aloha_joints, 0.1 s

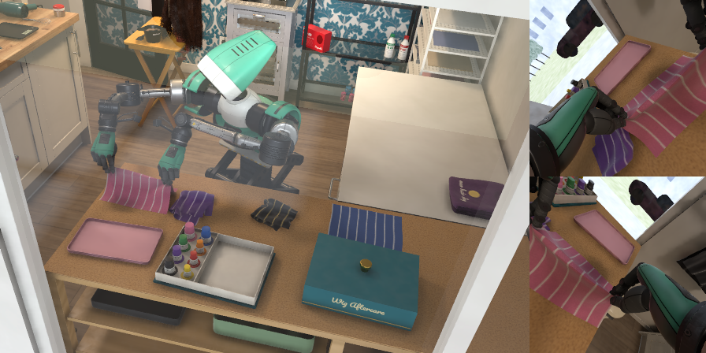R joints 107 46 -67 91 82 -73 9, 653 -146 891, 1 0 -100, 82 57 1, 0, tips 15 39 125, 23 49 125, 7 49 126, -10 43 56, -22 42 51. L joints 130 32 -92 109 71 -93 90, 565 52 891, -1 0 -100, -97 -26 1, 0, tips 17 -41 126, 26 -52 126, 6 -44 123, -10 -43 56, -22 -42 51. Torso joints 87. Base. Camera 1556 1143 1993, -67 -46 -59, -60 79 7
[2.265, 0.564, -1.606, 1.904, 1.242, -1.626, 1.571, 0.00, 0.017, -0.041, 0.126, 0.026, -0.052, 0.126, 0.006, -0.044, 0.123, -0.010, -0.043, 0.056, -0.022, -0.042, 0.051, 1.867, 0.803, -1.175, 1.594, 1.423, -1.276, 0.163, 0.00, 0.015, 0.039, 0.125, 0.023, 0.049, 0.125, 0.007, 0.049, 0.126, -0.010, 0.043, 0.056, -0.022, 0.042, 0.051, 0.087, 0.000, 0.000, 0.000]

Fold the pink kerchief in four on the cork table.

[2.280, 0.564, -1.588, 1.839, 1.253, -1.627, 1.502, 0.00, 0.018, -0.064, 0.116, 0.021, -0.040, 0.121, 0.005, -0.039, 0.120, -0.010, -0.042, 0.056, -0.022, -0.042, 0.051, 1.906, 0.729, -1.169, 1.493, 1.422, -1.303, 0.133, 0.00, 0.018, 0.063, 0.115, 0.021, 0.039, 0.121, 0.005, 0.038, 0.120, -0.010, 0.043, 0.056, -0.021, 0.041, 0.051, 0.087, 0.000, 0.000, 0.000]
